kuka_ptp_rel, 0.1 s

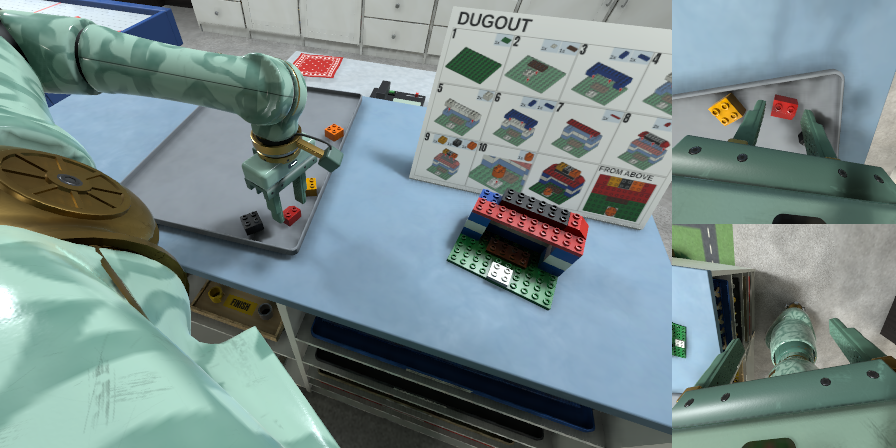R joints 156 75 -97 129 -113 149 -141, 339 -323 296, 0 0 -100, -63 -78 0, 110. L joints 58 94 -53 134 112 -95 -8, 366 390 41, 0 0 -100, -98 -21 0, 46. Torso joints 179. Base. Head 50 51. Camera 191 58 444, 41 48 -78, 76 -65 0

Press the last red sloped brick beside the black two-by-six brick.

L: PTP_REL {A1 -0.22, A2 -0.15, A3 -0.22, A4 -0.04, A5 -0.48, A6 0.29, A7 0.01}
